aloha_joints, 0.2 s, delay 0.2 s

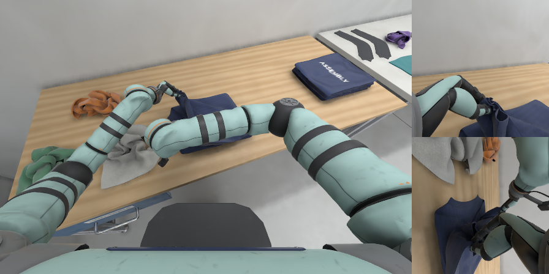R joints 78 10 -79 100 82 -138 107, 413 53 913, 20 -56 -80, 86 49 -13, 0, tips 12 26 103, 18 36 103, 3 35 103. L joints 38 31 -26 90 45 -52 86, 623 121 914, 26 -70 -66, -95 -32 -4, 0, tips 12 -27 105, 17 -41 105, 3 -40 107. Torso joints 264. Base. Head 0 53. Camera 120 1 1375, 52 0 -86, 0 -100 0
[0.656, 0.546, -0.449, 1.570, 0.792, -0.910, 1.494, 0.00, 0.012, -0.027, 0.105, 0.017, -0.041, 0.105, 0.003, -0.040, 0.107, 1.366, 0.173, -1.381, 1.746, 1.432, -2.407, 1.868, 0.00, 0.012, 0.026, 0.103, 0.018, 0.036, 0.103, 0.003, 0.035, 0.103, 0.264, 0.000, 0.000, 0.000, 0.000, 0.920]

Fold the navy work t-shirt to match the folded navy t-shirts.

[0.584, 0.569, -0.456, 1.505, 0.815, -0.687, 1.364, 0.00, 0.017, -0.062, 0.088, 0.015, -0.020, 0.094, 0.005, -0.027, 0.099, 1.337, 0.073, -1.442, 1.614, 1.336, -2.350, 1.823, 0.00, 0.016, 0.054, 0.091, 0.014, 0.020, 0.093, 0.004, 0.028, 0.100, 0.264, 0.000, 0.000, 0.000, 0.000, 0.920]
